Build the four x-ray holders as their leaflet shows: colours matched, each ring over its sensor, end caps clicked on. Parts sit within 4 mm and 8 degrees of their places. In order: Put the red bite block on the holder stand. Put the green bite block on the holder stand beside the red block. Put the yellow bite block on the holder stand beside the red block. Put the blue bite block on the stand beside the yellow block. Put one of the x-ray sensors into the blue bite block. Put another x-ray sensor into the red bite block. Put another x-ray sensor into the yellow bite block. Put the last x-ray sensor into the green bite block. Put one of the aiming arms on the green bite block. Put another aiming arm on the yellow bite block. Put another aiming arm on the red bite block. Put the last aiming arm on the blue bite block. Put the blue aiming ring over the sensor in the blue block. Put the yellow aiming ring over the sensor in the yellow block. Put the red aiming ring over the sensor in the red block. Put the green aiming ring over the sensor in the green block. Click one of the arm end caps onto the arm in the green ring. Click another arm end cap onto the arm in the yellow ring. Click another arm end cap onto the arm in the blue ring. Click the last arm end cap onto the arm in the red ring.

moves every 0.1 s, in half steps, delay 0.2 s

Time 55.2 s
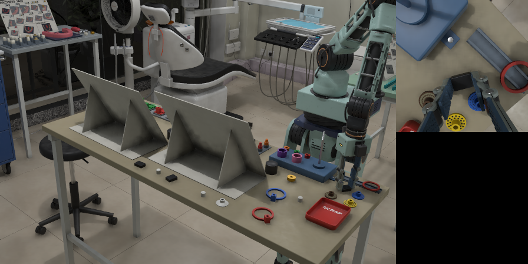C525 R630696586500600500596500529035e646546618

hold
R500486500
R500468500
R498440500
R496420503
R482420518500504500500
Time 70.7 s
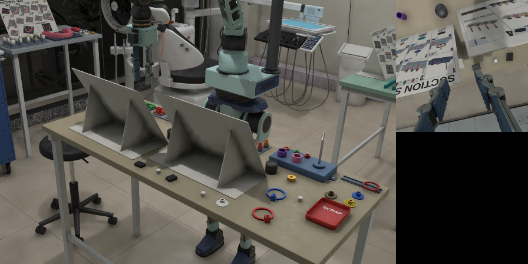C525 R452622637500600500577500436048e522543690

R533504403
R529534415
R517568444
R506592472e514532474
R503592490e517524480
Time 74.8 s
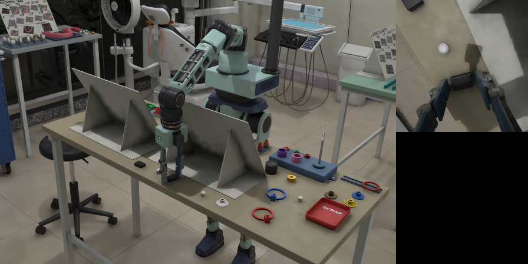C525 R480696595500600500579500562048e520587663

hold
hold
hold
hold
hold
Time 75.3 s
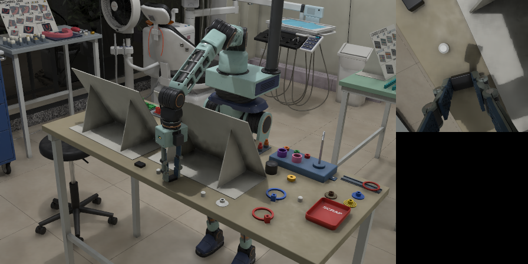C525 R480696595500600500579500562035e520587663

hold
hold
R500486500
R500466500
R500438500
R500416502
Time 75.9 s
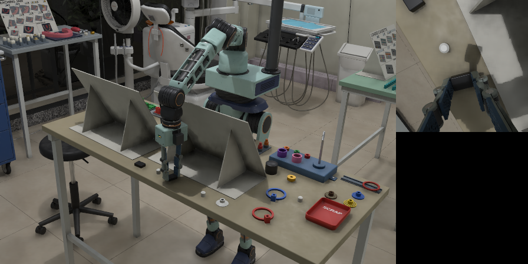C525 R480694595500600500579500562035e520587663

R500398502
R500396500
R500392498
R500394500
R500394502e504468515
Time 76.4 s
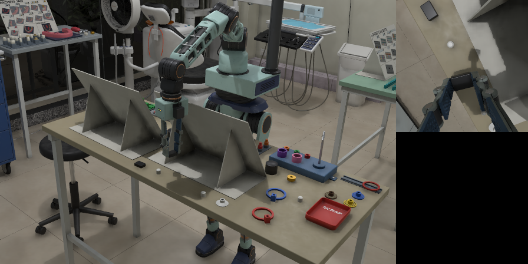C525 R480669595500600500578500562035e521574668

R497394506500502500500e504470515
R500398516500506500500e503460523
R498400532500508500500e506448531
R495408554502514498500e513440540
R493424570502518498500
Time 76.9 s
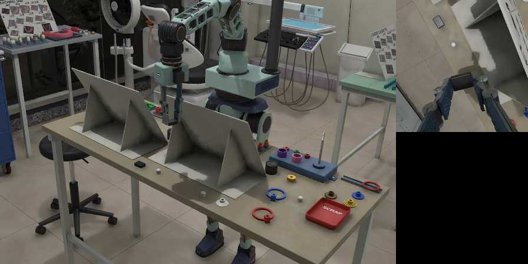C525 R479640598500600499580501560035e523563673

R489440583502522500500
R488454595502524500500
R489470601502526500500
R489488603502526498500
R489508603502526498500
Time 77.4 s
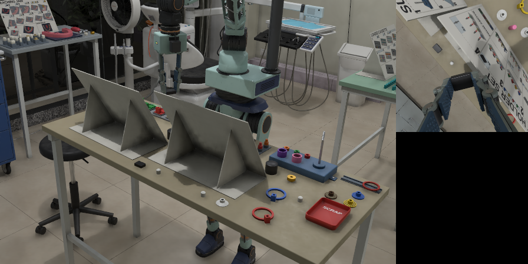C525 R477622620500600499590501543035e528544688

R489524603502526500500
R489536597502526500500
R489544597502526500500e510476544
R489546597502526500500
R490544595502524500500
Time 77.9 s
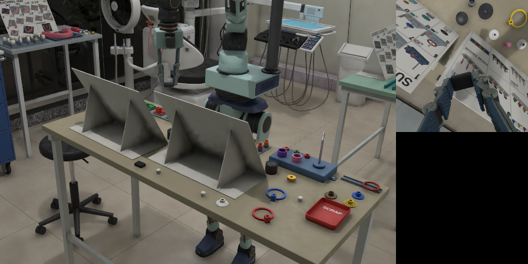C525 R473627647500600499598500519035e532531706

R490544595502524500500
R490544595500524500500
R490546595500524500500
R489546597502526500500
R490544595502526500500
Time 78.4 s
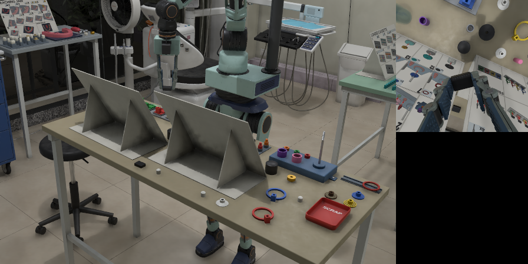C525 R470640674500600499600500496035e532526717

R490546595502524500500
R490544595500524500500
R490544595500524500500e486502500
R490544593502524500500
R490546593502524500500
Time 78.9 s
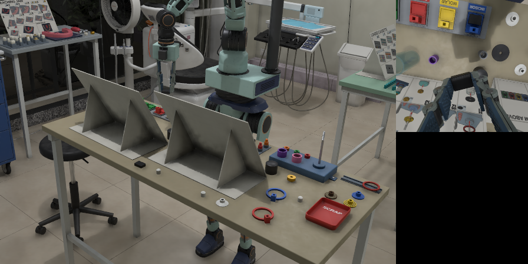C525 R467653701500600499596499472035e529524724

R488546595502526500500
R487546597502526500500
R488546595502524502500
R490550593502524502500
R491556582502522500500
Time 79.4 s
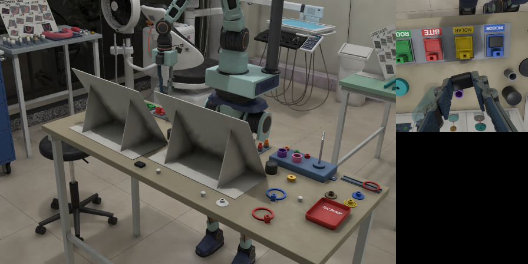C525 R464665727500600499587499450035e519526722

R491564569502518500500
R494566550500512500500
R498562530500508500500e430534513
R500546514e453526508
R501528504e473514507
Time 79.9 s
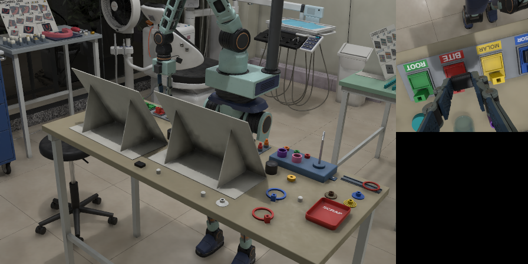C525 R462682745501600500577499436035e498534723

R502512500e489506505
Re498500504
hold
hold
R491502505500502500500
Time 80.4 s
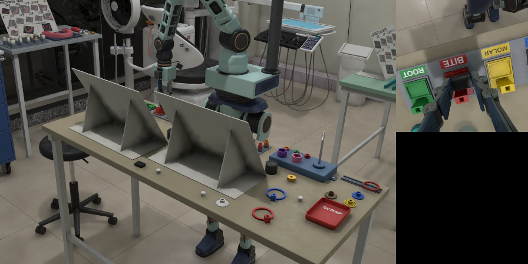C525 R462688746500600500576500436035e491538725

R483506508500504500500
R487510506
R496514501500502502500
R500512500
R500510500
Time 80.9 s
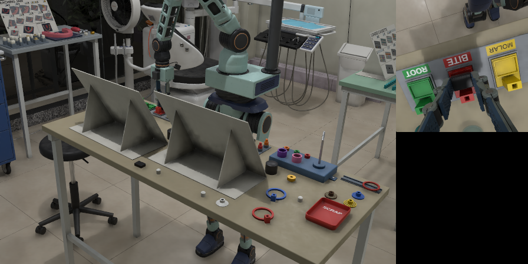C525 R459689748500600500575500434035e489539725

R500508500
R500506500
hold
hold
hold
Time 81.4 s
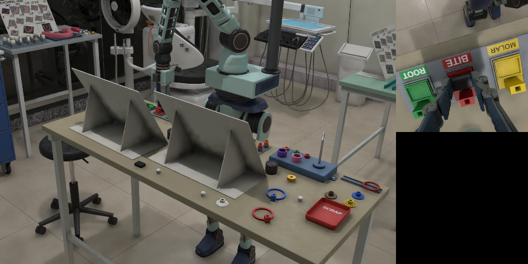C525 R459692748499600500575500434035e486541727

R500500502500500500514
R500500502500500500512
R500500500
hold
hold
hold
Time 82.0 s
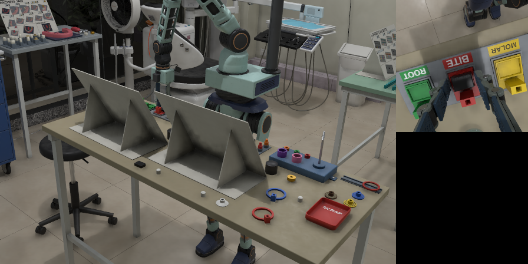C525 R459692748500600500575500434047e486541727

R500486498
R501468496
R498442482
R496424465502500498504e579466454
R495420445502498496500e587470451
R493430429502498496500
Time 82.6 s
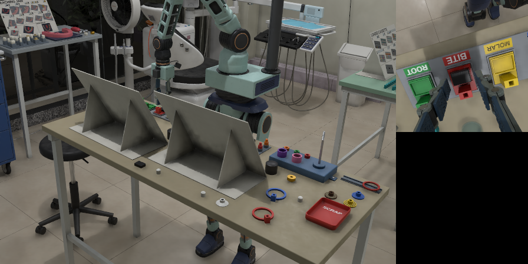C525 R459685746499600499575500434047e493537724

R491438416502498496497
R490442408504498499500
R488444404504500499500
R490446406502500496500
R490448406502498496500e536502474
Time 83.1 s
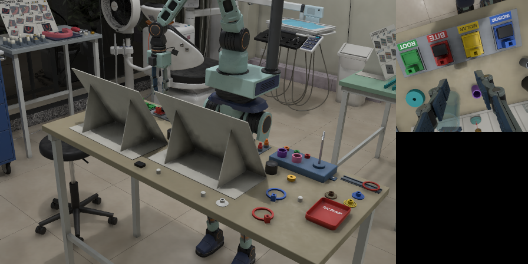C525 R457666726501600502576500435048e514530715

R490446404e530506472
R490446404502498498500e523508475
R490446406502498496500e515510474
R490446404e510514471
R490448406502498498500
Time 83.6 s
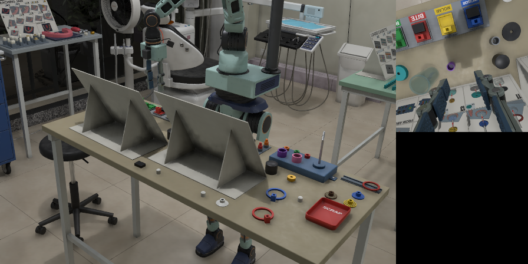C525 R455651701503600505577501436048e524531708

R490448406502498498500
R492448406502498496500
R492448404
R490448404500498498500
R491454402501498496500
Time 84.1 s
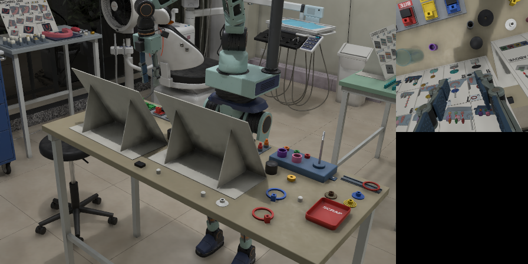C525 R453636676506599508578501437048e526535700

R489462398502498496500e470550448
R488480394e465560443
R490494392502498498500
R490504394502498496500
R488514392
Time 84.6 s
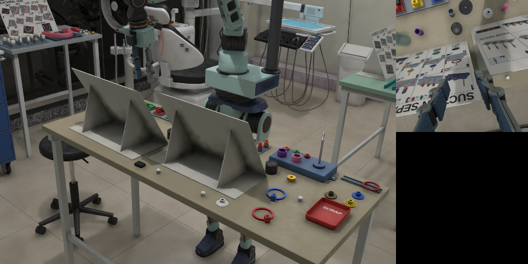C525 R450624648508599511579501438048e519547687

R489538400500498498500
R492562418500498498500
R495586445
R496604469498500498500
R498608488
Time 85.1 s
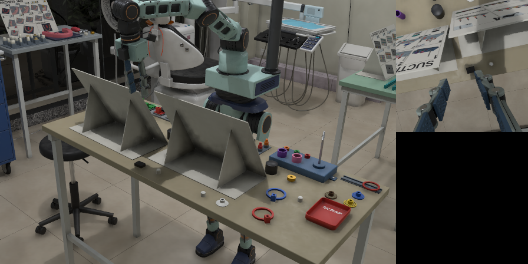C525 R448631622509599515580501440048e502572676

R499610496
R500608500e519526480
R500608500e514534482
R498606498e506540485
R500602498
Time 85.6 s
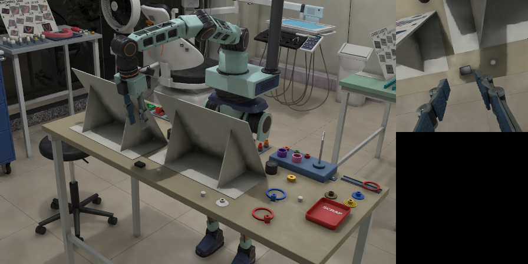C525 R448660618511598514580500439048e502583671

R500592500
R498574502
R498550502
R500530498
R502514498
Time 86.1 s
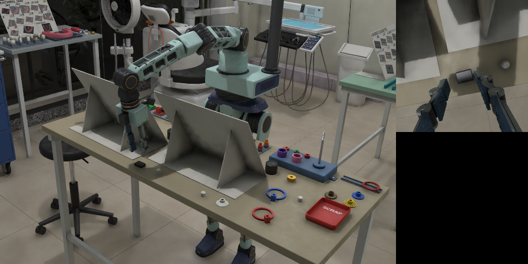C525 R448686618511598514580500439048e501594668

hold
hold
hold
hold
R502512498
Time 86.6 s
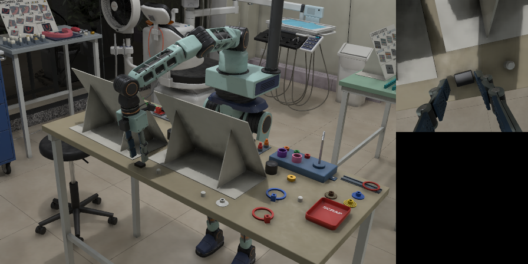C525 R448690618510599514580500439048e501596668

R502524498
R502528498
R500522498
R500512500
R500504500
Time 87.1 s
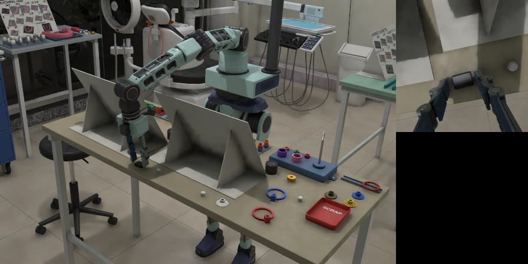C525 R448695618510598514580500439048e501599667

hold
R500500498500498500477
R500500500
hold
hold
